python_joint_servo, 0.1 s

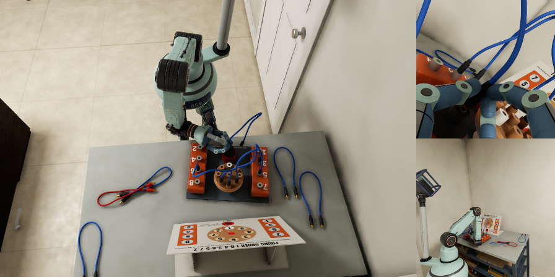R joints 34 48 136 -71 -105 69, 422 -32 127, 81 57 12, 54 -81 22, 5, tips 0 -15 144, 4 7 144, -6 7 142. Torso joints 272. Base. Camera 906 -359 1213, -44 21 -87, 44 90 0
arm.servo_j([0.585, 0.833, 2.371, -1.232, -1.827, 1.204])
arm.gripper.move(0.005)
arm.move_thumb(0.000, -0.015, 0.144)
arm.move_index(0.004, 0.007, 0.144)
arm.move_middle(-0.006, 0.007, 0.142)
torso.move(0.272)
base.move(0.000, 0.000, 0.000)

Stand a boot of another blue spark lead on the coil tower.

arm.servo_j([0.584, 0.851, 2.363, -1.232, -1.828, 1.195])
arm.gripper.move(0.039)
arm.move_thumb(0.000, 0.019, 0.120)
arm.move_index(-0.030, -0.017, 0.103)
arm.move_middle(0.026, -0.015, 0.108)
